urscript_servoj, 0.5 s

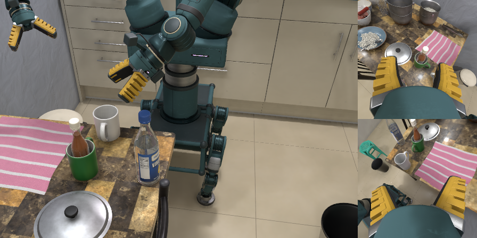R joints 31 13 -17 117 51 52 56, 437 -403 270, 52 52 -67, 62 -77 -11, 87. L joints -12 44 2 92 64 21 73, 669 -64 293, 43 -69 -58, -85 -53 0, 69. Torso joints 105. Camera 1387 191 780, -78 -11 -62, -15 99 1
servoj([0.5447, 0.2298, -0.2962, 2.0494, 0.8986, 0.8999, 0.9855]) # right
rq_move(1) # right
servoj([-0.2064, 0.7758, 0.0281, 1.6110, 1.1115, 0.3726, 1.2768]) # left
rq_move(53) # left
set_torso([0.105])

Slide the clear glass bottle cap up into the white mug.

servoj([0.5445, 0.2281, -0.2964, 2.0499, 0.8978, 0.9000, 0.9863]) # right
servoj([-0.0152, 0.7153, 0.0322, 1.7149, 1.1826, 0.4406, 1.0641]) # left
rq_move(56) # left
